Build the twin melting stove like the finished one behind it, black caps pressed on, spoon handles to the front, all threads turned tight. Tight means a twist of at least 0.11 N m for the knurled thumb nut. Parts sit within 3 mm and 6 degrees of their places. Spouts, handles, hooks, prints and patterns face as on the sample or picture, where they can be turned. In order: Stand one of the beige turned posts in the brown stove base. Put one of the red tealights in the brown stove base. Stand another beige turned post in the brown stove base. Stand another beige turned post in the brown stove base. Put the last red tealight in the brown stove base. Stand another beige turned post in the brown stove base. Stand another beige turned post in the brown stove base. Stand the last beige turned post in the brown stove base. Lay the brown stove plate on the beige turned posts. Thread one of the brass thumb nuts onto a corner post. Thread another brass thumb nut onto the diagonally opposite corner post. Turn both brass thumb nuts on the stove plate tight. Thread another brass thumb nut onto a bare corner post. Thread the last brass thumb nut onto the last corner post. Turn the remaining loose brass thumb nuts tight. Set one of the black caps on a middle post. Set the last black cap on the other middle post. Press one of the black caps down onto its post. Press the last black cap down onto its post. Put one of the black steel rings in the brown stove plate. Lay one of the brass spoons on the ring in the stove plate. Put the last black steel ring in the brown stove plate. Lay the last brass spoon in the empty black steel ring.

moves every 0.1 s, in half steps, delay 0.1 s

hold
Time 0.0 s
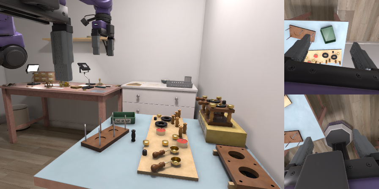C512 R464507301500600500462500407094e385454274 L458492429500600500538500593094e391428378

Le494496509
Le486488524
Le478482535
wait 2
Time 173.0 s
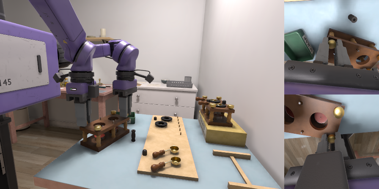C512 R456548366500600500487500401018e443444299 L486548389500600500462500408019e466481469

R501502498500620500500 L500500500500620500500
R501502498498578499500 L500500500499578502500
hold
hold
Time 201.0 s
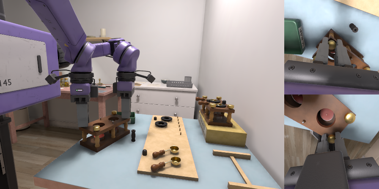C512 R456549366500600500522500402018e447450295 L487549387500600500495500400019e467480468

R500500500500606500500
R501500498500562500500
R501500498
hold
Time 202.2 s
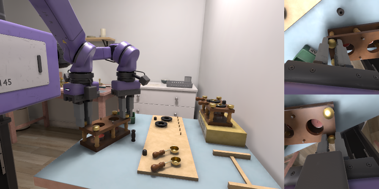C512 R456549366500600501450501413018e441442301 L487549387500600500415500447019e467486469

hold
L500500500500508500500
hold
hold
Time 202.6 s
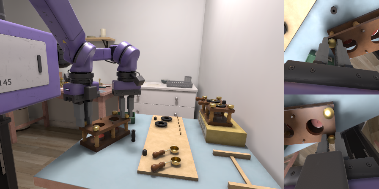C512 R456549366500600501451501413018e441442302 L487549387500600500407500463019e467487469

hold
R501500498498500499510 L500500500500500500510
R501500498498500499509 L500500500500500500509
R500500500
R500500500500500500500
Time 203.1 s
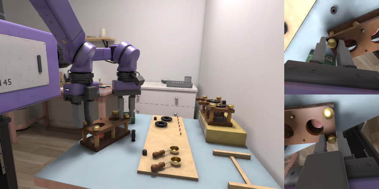C512 R456549366500600500451500413028e441442302 L487549387500600500407500463028e467488469

hold
hold
R498500499500456500500e517520482 L499500497500458500500e501496498
R497500501500414500500 L499500497500414500500
R497500501500376500500e542554453 L500500496500376500500
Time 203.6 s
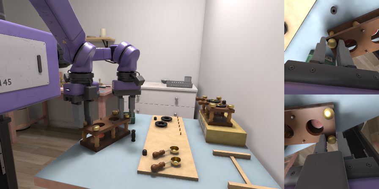C512 R456549366500600500453500412027e442442302 L487549387500600500408500460028e467487469

R500500500500362500500 L502498496500362500500
R500498500500358500500e541564455 L502498496500358500500e499466493
R499498502500364500481 L501498498500364500481
R499500502500402500500 L501500498500400500500
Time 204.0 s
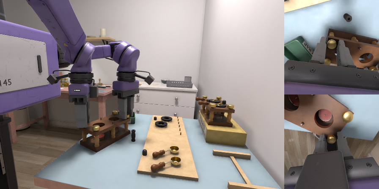C512 R456549366500600500521500402027e448451295 L487549387500600500455500411028e467483468

R499500502500444500500
hold
hold
L500500500500498500500
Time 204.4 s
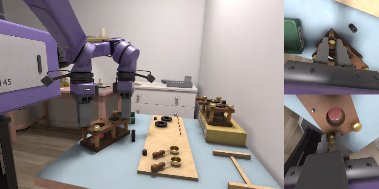C512 R456549366500600500560500420018e451456292 L487549387500600500497500400019e467479467

hold
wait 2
L500500500500546500500
L500500500500590500500e504526502
L500500500500632500500
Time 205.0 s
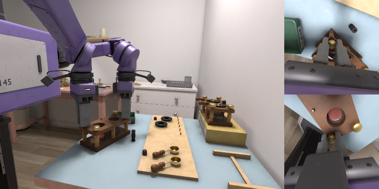C512 R456549366500600500561500420018e451456292 L487549387500600500495500400019e467479467

L500502500500638500500e504542506
L500502500500606500500
hold
hold
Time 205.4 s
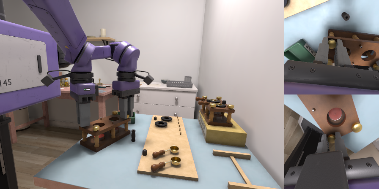C512 R456549367500600500560500420018e451456292 L487549387500600500433500426019e467485468

hold
hold
hold
R500500500500500500510 L500502500500500500510
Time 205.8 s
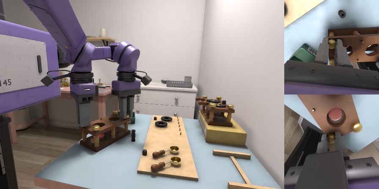C512 R456549367500600500560500420018e451456292 L487549387500600500425500433019e467486468

R500500500500500500509 L500502500500500500509
hold
hold
R498500499500476500500e510516489 L498498499500476500500
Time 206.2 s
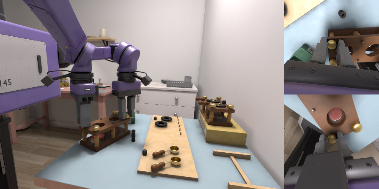C512 R456549367500600500560500420027e451456292 L487549387500600500425500434028e467486468

R498500499500432500500 L498498499500434500500
R498500499502390501500e523554473 L501498498500392500500e497472497
R501500498500366500500e524564472 L501500498500366500500
R500500500500356500500 L500500500500356500500
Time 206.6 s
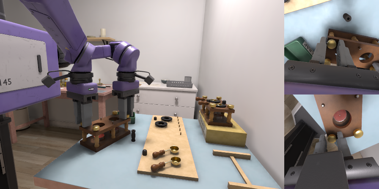C512 R455549367500600500585500447027e453460290 L487549387500600500453500412028e467483468

R502500501500354500500e522566477 L500500500500354500500
R500500500500354500500 L499498502500352500500e495462491
R500500500500354500500 L500498500500352500500
R501500498500354500500e515566483 L500498500499352502500
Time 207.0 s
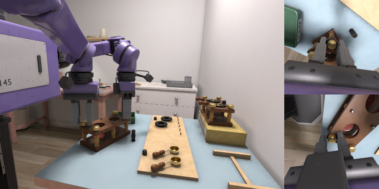C512 R456549366500600500597500523027e456470286 L487549387500600500530500405028e467478467

R500500500500352500500 L500500500499354502500
R500500500500376500500 L500500500499378502500e494468489
R500500500501420498500 L500500500502420501500
hold
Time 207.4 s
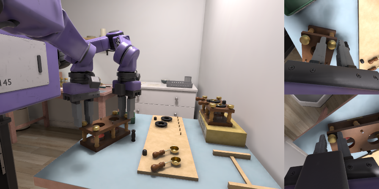C512 R456549366500600500560501580027e458480284 L487549387500600499584500445028e465471465

R500500500500488500500
R500500500500498500482 L500500500500498500482
hold
hold
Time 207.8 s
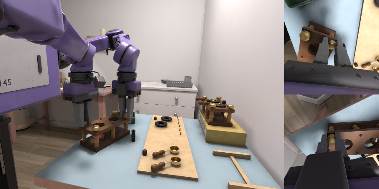C512 R456548366500600500546500589018e458482283 L487549387500600500592500460019e465470464

hold
L500500500500524500500
L500500500500568500500
L500500500500612500500e508538512
L498500499500640500500
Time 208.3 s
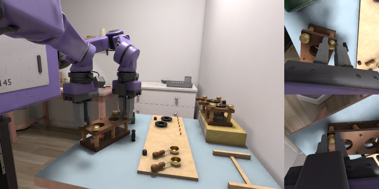C512 R456548366500600500547500589018e458482283 L488549387500600500584500445019e465471464

L498500499498650499500
L499502502498652499500e504540511
L499502502500654500500e505542509
L499502502500654500500
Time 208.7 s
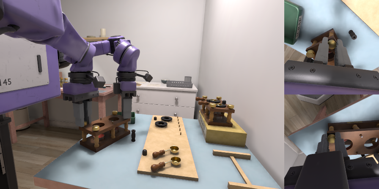C512 R456548366500600500546500589018e458481283 L487549387500600500529500404020e467477466

L499502502500628500500
R500500500500500500500 L500502500500584500500
L500502500500540500500
hold
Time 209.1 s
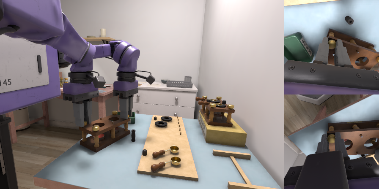C512 R456548366500600500546500589018e458481283 L487549387500600500456500410019e467482467

hold
hold
R500502500500544500500e499486502 L500500500500546500500e500520504
R500502500500582500500 L500500500500584500500
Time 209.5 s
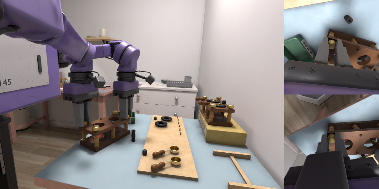C512 R456548366500600500547500588018e458481283 L487549387500600500453500412019e467482467

R500502500500584500500 L499500502500584500500
L501500503500554500500
R500500500500522500500
hold
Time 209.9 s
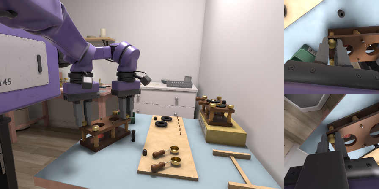C512 R456549367500600500576500565018e458477284 L487549387500600500423500436019e467486468

L500500500500502500500
hold
R500500500500500500510 L500500500500500500510
R500500500500500500509 L500500500500500500509
hold
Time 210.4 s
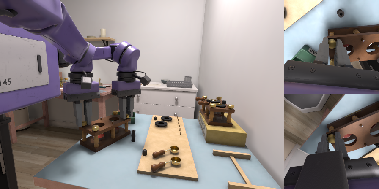C512 R456549367500600500577500564020e458476284 L487549387500600500422500437027e467486468

hold
R500500500500486500500e502512496 L500500500500476500500
R500500500500462500500 L501500498500434500500
R500500500500436500500 L501500498500392500500e499474493
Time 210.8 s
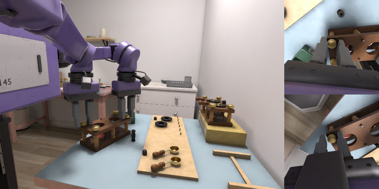C512 R456549367500600500576500565027e458477284 L487549387500600500423500436028e467486468

R501500498500420500500 L501500498500366500500
R501500498500414500500e505540494 L501500498500356500500e497464492
R500500500500412500500 L500500500500354500500
R498500499500412500500 L501498498500354500500e497464492
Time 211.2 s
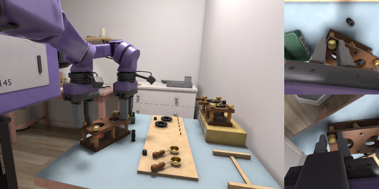C512 R456549366500600500547500588027e458481283 L487549387500600500476500403028e467481467

R500500500500414500500e503536497 L501498498500354500500
R498500499500414500500 L501498498502354501500
R500500500500414500500e503540499 L501500498502352501500
R500500500500426500500 L502500501502376501500
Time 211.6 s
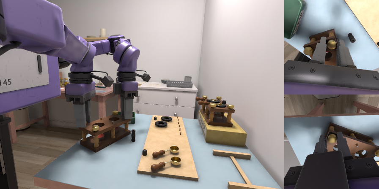C512 R456549366500600500501500600027e459487283 L488549386500600500553500415028e466475466

R500500500500452500500 L500500500500418500500
hold
hold
R499500502500498500482 L500500500500498500482
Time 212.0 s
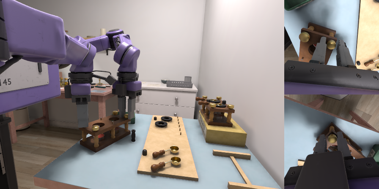C512 R456549366500600500469500595027e459491283 L488549386500600500589500455028e466470464

hold
R500500500
hold
L500500500500520500500e502514505
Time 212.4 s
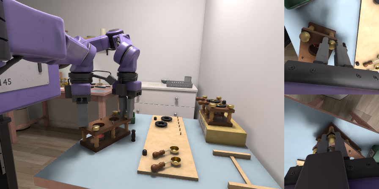C512 R456549366500600500469500595018e459491283 L488549386500600500590500456019e466470464

L500500500500556500500
R500500500500500500500 L500500500500590500500
L500500500500612500500e506536511
L500500500500620500500
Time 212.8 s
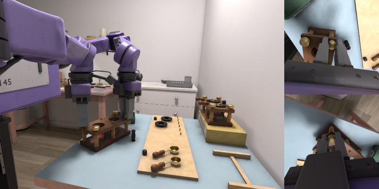C512 R456549366500600500469500595018e459491283 L488549386500600500573500432019e466472465

L500500500500622500500
L500500500500604500500
L499500502500568500500
hold
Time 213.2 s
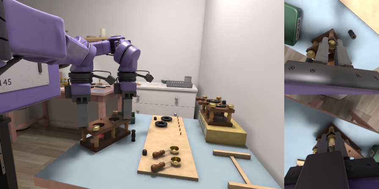C512 R456549366500600500469500595018e459491283 L488549386500600500520500402019e467477466

hold
hold
hold
R500500500500500500510 L498500499500500500510
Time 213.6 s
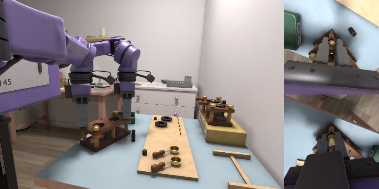C512 R456549366500600500469500595018e459492283 L488549386500600500512500401019e467478466

R500500500500500500509 L498500499500500500509
hold
L500500500
L500500500500492500500
L500500500500456500500e500498500
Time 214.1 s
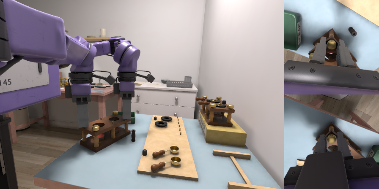C512 R456549366500600500469500595027e459492283 L488549386500600500512500401028e467478466

L500500500500412500500
L500500500500376500500
L500498500500368500500e493462490
L500498500500400500500
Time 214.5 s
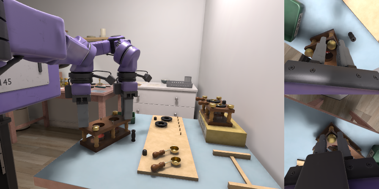C512 R456549367500600500469500595027e459491283 L488549386500600500537500407028e467476466

L500498500500442500500
hold
R500498500500500500481 L500500500500494500482
hold
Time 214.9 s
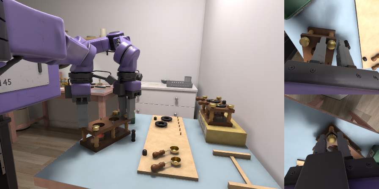C512 R456549366500600500469500595027e459492283 L488549386500600500579500438028e466472465

hold
hold
L500500500500504500500
L500500500500524500500
L500500500500550500500
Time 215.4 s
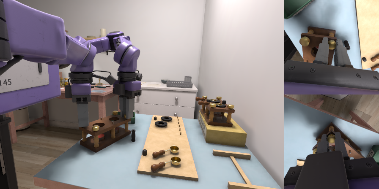C512 R456549366500600500469500595018e459492283 L488549386500600500579500439019e466472465

L498500499500572500500e504522506
L498502499500576500500
L498502499500558500500
hold
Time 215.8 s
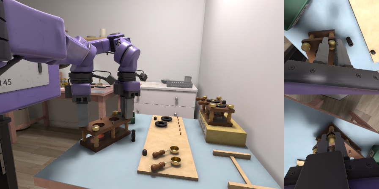C512 R456549366500600500469500595018e459492283 L488549386500600500558500418019e466475465

hold
hold
hold
hold
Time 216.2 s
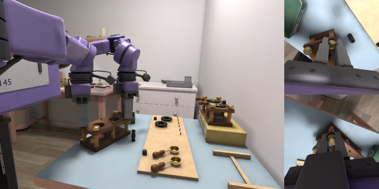C512 R456549367500600500469500595018e459492283 L488549386500600500545500411019e467476466

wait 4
R498498499500500500512 L499502502500500500512
hold
L500500500
hold
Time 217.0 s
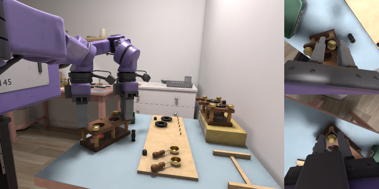C512 R456549366500600500469500595030e459491283 L488549386500600500545500411031e467476466

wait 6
R500486500 L500486500
R503472499500508500494 L503470503500504500494
R520458494500544500500e494460493 L517454521500516500500
R540454485500586500500e488440488 L534450540500530500500
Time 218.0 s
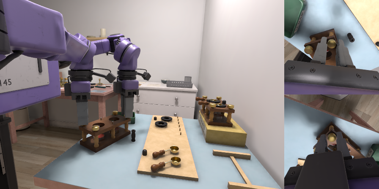C512 R456546366500600500470500596024e459490283 L488547386500600500544500410025e466475466

R558464480500620500500e484438482 L551462557500542500500
R567476478500636500500e483440483 L560476565500550500500
R570488477500640500500e484446488 L559492567500552500500
R568494477498642499500e485450493 L559496567500552500500
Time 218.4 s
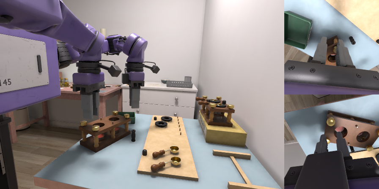C512 R464541364500600500531500595024e457481280 L495541395500600500523500403025e463475471

R566498476498642499500e486452498 L556500566500552500500
R564500477498642499500e486452502 L556500566501552498500
R563500479500642500500e487454505 L556500566501552498500
R563500479500642500500e488456508 L557502566501552498500
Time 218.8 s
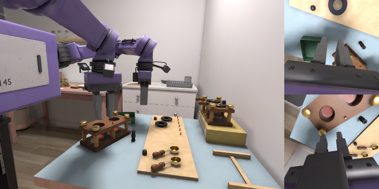C512 R475540360500600500589500546024e455473280 L504541405500600500495500400025e460480476

R562498480500640500500e488458512 L559508567500552500500
R560500479498640499500e488458516 L559518567500552500500
R563500479498640499500e489460519 L549534556500546500500
R563500479498642499500e492462523 L534544540501538498500
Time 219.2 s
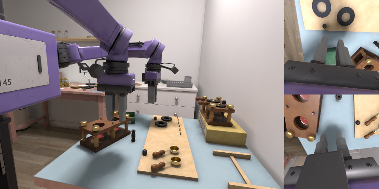C512 R484540357499600500596501471024e453467281 L514542416499600500467499406025e458483479

R566500478501642498500e493464525 L519538522501524498500
R566502478501642498500e495466531
R566510476501642498500e497472536
R566518478500640500500e501480540
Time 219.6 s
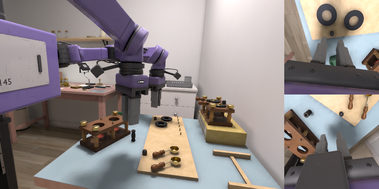C512 R493541354500600500556500417024e452461285 L517548420500600500455500411025e458487480

R555532481498628499500e504490539 L500500500500500500500
R542540486498608499500
R522534490498572499500
R511520496
